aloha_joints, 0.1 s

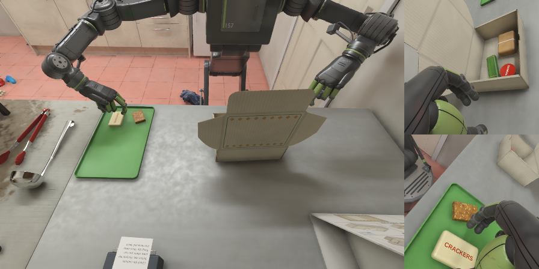R joints 70 75 -79 63 125 -89 -105, 400 -503 59, 0 0 -100, 2 100 0, 62, tips 15 8 125, 24 85 125, 6 85 125, -10 41 66, -21 39 59. L joints 64 63 -51 113 90 -70 -11, 454 214 174, 3 -1 -100, -57 82 -2, 36, tips 15 -21 125, 24 -72 125, 6 -72 125, -10 -40 66, -21 -39 59. Torso joints 379. Base. Camera 952 -154 588, -63 0 -77, -1 100 1
[1.112, 1.096, -0.895, 1.965, 1.579, -1.225, -0.194, 0.37, 0.015, -0.021, 0.125, 0.024, -0.072, 0.125, 0.006, -0.072, 0.125, -0.010, -0.040, 0.066, -0.021, -0.039, 0.059, 1.223, 1.316, -1.385, 1.096, 2.189, -1.549, -1.840, 0.64, 0.015, 0.008, 0.125, 0.024, 0.085, 0.125, 0.006, 0.085, 0.125, -0.010, 0.041, 0.066, -0.021, 0.039, 0.059, 0.379, 0.000, 0.000, 0.000]

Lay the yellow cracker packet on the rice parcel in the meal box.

[1.112, 1.096, -0.894, 1.965, 1.579, -1.224, -0.193, 0.37, 0.015, -0.022, 0.125, 0.024, -0.072, 0.125, 0.006, -0.072, 0.125, -0.010, -0.040, 0.066, -0.021, -0.039, 0.059, 1.209, 1.312, -1.386, 1.096, 2.188, -1.534, -1.856, 0.64, 0.015, 0.008, 0.125, 0.024, 0.085, 0.125, 0.006, 0.084, 0.125, -0.010, 0.041, 0.065, -0.021, 0.039, 0.059, 0.379, 0.000, 0.000, 0.000]
